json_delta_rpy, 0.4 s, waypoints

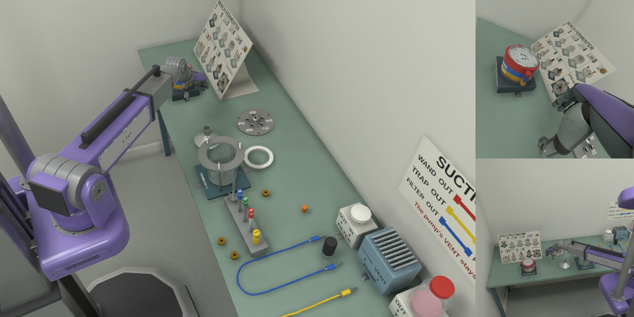R 573 485 946, 0 1 -100, 82 57 0, 60, tips 15 9 122, 21 84 123, 4 84 123, -12 84 119, -28 87 105. Base. Camera 147 -759 2017, 30 59 -75, 89 -45 0

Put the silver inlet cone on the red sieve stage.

{"arm": {"position": {"x": -7.6, "y": -100.2, "z": -14.4}, "rotation": {"roll": -0.3, "pitch": 0.1, "yaw": 0.0}, "grip": 0.59, "thumb": {"thumb_x": 0.0, "thumb_y": 4.2, "thumb_z": 0.1}, "index": {"index_x": -0.5, "index_y": -2.8, "index_z": 0.0}, "middle": {"middle_x": 0.0, "middle_y": -2.5, "middle_z": 0.0}, "ring": {"ring_x": 0.0, "ring_y": -0.1, "ring_z": 0.0}, "little": {"little_x": 0.0, "little_y": -2.7, "little_z": 0.9}}, "base": {"forward": 0.0, "left": -0.2, "turn_left": 0.0}}
